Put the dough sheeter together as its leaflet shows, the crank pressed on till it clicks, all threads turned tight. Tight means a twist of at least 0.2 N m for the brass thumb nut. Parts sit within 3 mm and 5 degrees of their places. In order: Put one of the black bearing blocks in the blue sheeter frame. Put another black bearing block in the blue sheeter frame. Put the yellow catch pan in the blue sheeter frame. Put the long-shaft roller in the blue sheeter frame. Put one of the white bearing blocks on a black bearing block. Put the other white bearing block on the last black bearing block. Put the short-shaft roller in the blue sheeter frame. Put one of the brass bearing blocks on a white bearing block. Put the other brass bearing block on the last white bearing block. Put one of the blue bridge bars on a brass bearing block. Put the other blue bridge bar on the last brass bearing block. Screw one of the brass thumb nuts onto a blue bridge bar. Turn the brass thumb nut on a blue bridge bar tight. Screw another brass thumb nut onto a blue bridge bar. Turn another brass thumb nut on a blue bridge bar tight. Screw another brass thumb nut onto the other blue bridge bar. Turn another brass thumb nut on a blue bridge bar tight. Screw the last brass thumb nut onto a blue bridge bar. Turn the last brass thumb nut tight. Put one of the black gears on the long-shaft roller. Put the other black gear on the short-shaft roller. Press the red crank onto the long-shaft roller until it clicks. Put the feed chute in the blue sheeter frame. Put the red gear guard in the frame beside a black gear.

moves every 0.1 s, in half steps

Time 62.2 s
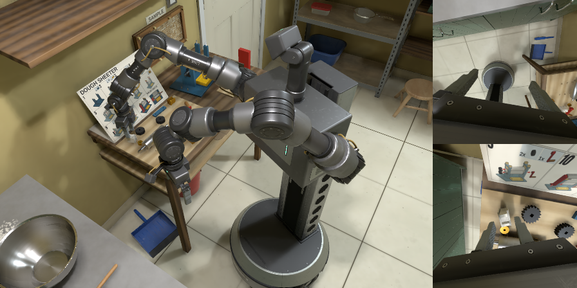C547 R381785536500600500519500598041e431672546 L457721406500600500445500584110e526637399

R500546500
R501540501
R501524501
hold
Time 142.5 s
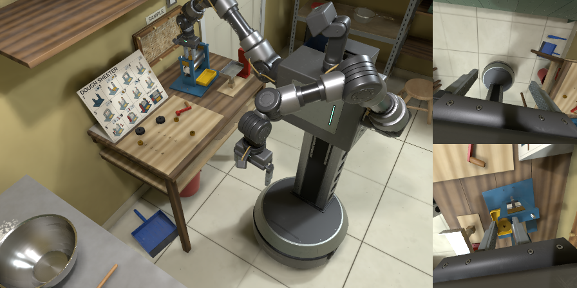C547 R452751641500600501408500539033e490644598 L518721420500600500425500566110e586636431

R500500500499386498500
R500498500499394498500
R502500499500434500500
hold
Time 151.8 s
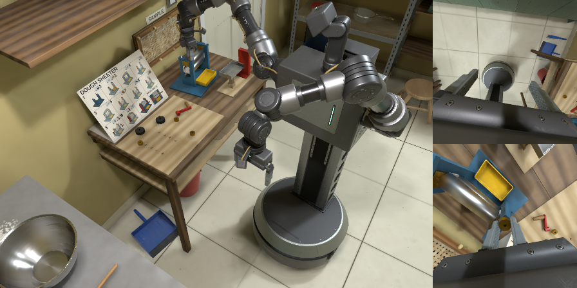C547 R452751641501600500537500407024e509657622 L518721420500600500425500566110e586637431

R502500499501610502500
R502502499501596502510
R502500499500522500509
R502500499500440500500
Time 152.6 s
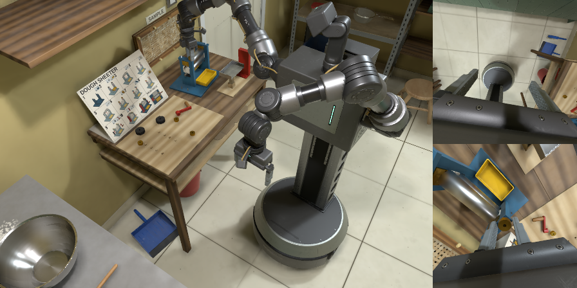C547 R452751641500600500559500419033e508656622 L518721419500600500425500566110e586637431

R500500500500388500500
R500498500500388500500
R502498499499388498500
R502498499499388498500
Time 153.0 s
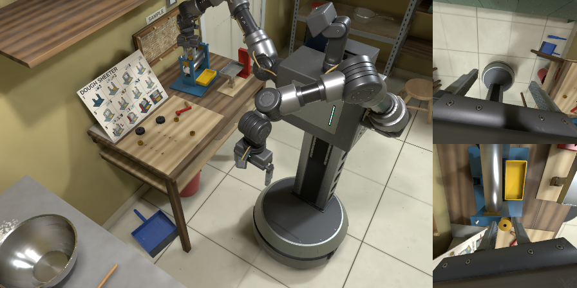C547 R452751641501600500599500487033e505651616 L518721419500600500425500566110e586637431

R500500500500386500500
R500500500498386501500
R500500500498386501500
R500498500500390500500
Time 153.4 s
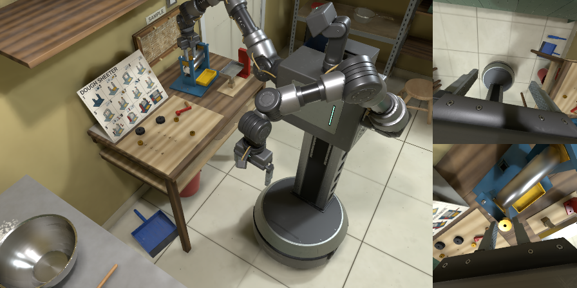C547 R452751641500600500577500564033e502647611 L518721419500600500425500566110e586637431

R500498500500386500500
R500498500500386500500
R500500500500388500500
R503500501500388500500
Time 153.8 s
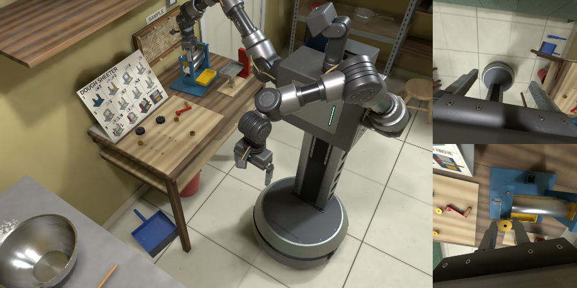C547 R452751641500600500505500600033e497645605 L518721419500600500425500566110e586637431

R500500500500388500500
R500498500500388500500
R500498500500388500500
R500500500499386498500
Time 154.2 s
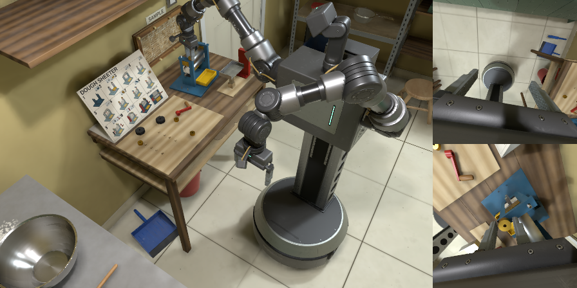C547 R452751642500600501430500572033e492644599 L518721419500600500425500566110e586637431

R500500500499388498500
R500500500497386499500
R500500500498388501500
R502500499500388500500
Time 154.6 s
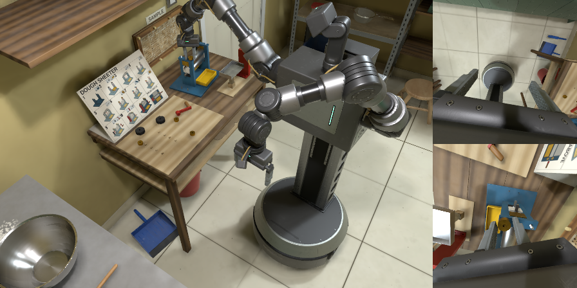C547 R452751641500600500400500498033e487645595 L518721419500600500425500566110e586637431

R503500501500386500500
R500500500500396500500e466516476
R500498500500434500500
R500498500500476500500
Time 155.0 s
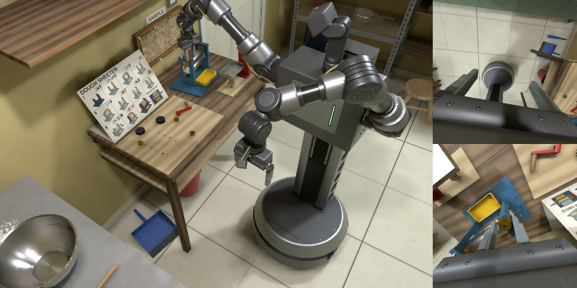C547 R452751642500600500425500434033e481648590 L518721419500600500425500566110e586637431

R502500499
R502500499500500500500
hold
R500500500500524500483
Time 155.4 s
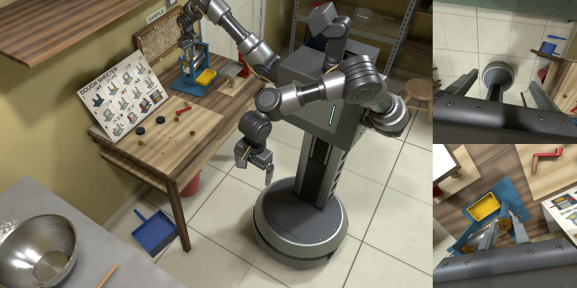C547 R452751641500600500426500433033e481648590 L518721420500600500425500566110e586637431

R500500500500568500500
R500500500500600500500
R500498500500612500500
R500500500500614500500
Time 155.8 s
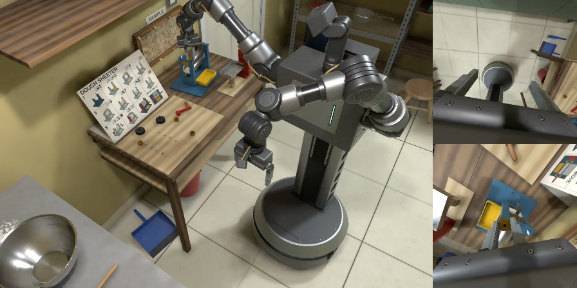C547 R452751642501600500401501489024e485646593 L518721420500600500425500566110e586637431

R500500500501612502500
R500500500501612502500
R500500500501612502500
R499500498501612502500
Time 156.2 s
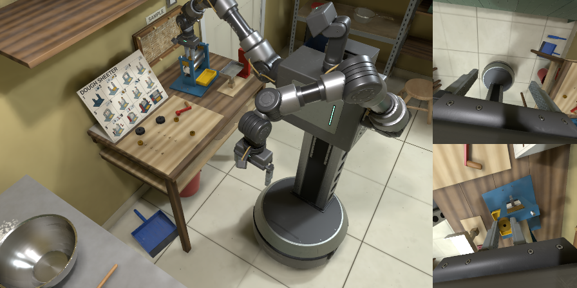C547 R452751642501600500424501565024e490645598 L518721419500600500425500566110e586637431

R499500498501614502500
R500500500501612502500
R500500500501612502500
R500500500501612502500
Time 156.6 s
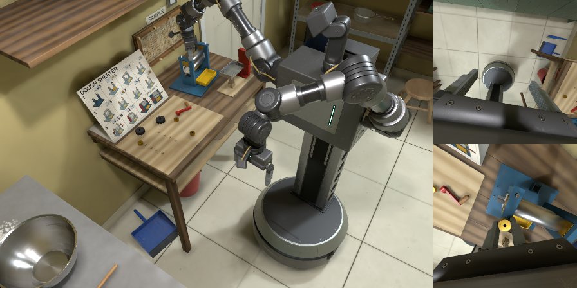C547 R452751641501600499495501600024e496645604 L518721419500600500425500566110e586637431

R500500500501614502500
R500500500503612501500
R500500500503612501500
R500500500503612501500
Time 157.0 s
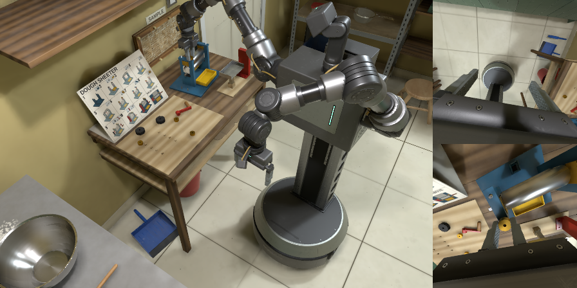C547 R452751641501600500570500571024e501647609 L518721419500600500425500566110e586637431

R500500500501612502500
R500500500501612502500e516512521
R500500500501610502500
R500500500501612502500
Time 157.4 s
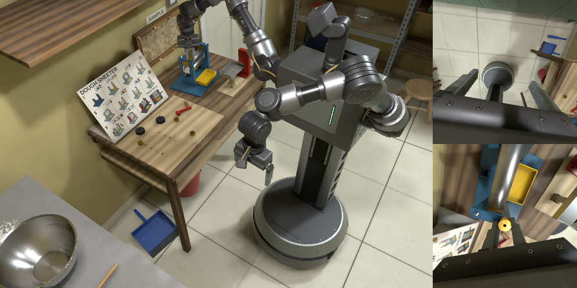C547 R452751641500600500600500497024e504649614 L518721419500600500425500566110e586637431

R500500500500612500500
R500500500500612500500
R500500500500612500500
R500500500501614502500
